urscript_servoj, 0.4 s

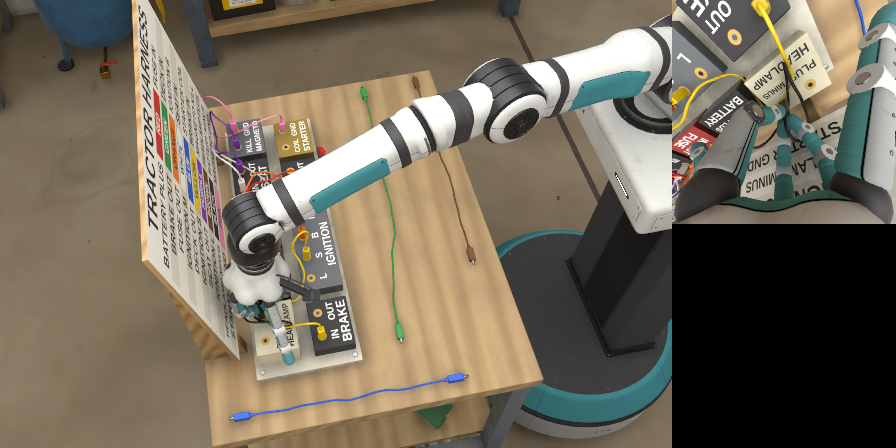R joints -14 72 30 -1 72 15, 814 189 106, 10 0 -99, 99 0 10, 4, tips 0 -11 147, 110 -36 132, 6 9 147, -6 8 146, -112 -36 130. Torso joints 745. Base. Camera 731 748 1171, -6 -55 -84, -98 18 -5
servoj([-0.2524, 1.2549, 0.5283, -0.0245, 1.2576, 0.2587])
rq_move(248)
set_thumb([0.000, -0.011, 0.147])
set_index([0.110, -0.036, 0.132])
set_middle([0.006, 0.009, 0.147])
set_ring([-0.006, 0.008, 0.146])
set_little([-0.112, -0.036, 0.130])
set_torso([0.745])
set_base([0.000, 0.000, 0.0000])

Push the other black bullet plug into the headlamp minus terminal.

servoj([-0.2517, 1.2639, 0.5037, -0.0193, 1.2856, 0.2554])
rq_move(192)
set_thumb([0.000, -0.026, 0.147])
set_index([0.114, -0.037, 0.128])
set_middle([0.016, 0.025, 0.145])
set_ring([-0.018, 0.028, 0.146])
set_little([-0.114, -0.037, 0.128])
set_base([0.000, 0.000, 0.0001])
